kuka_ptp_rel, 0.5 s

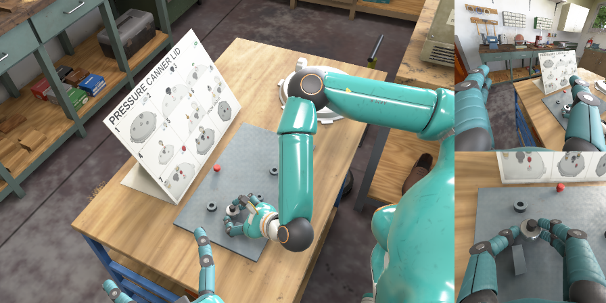R joints 119 19 -108 110 -129 98 39, 493 -5 878, 77 -28 -57, -21 -96 19, 30, tips 0 -26 146, 12 20 147, -12 23 147. L joints 25 55 41 142 73 -63 106, 451 288 1182, 88 -47 -7, -47 -88 2, 126, tips 0 75 145, 12 -74 147, -12 -74 147. Torso joints 433. Base. Camera 211 446 1709, 35 -56 -75, -88 -47 -7

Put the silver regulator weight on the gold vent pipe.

R: GRIP(12.1)
R: SET_thumb({thumb_x 0.0, thumb_y 6.1, thumb_z -1.4})
R: SET_index({index_x 0.0, index_y -6.6, index_z -0.7})
R: SET_middle({middle_x 0.0, middle_y -5.2, middle_z -1.4})
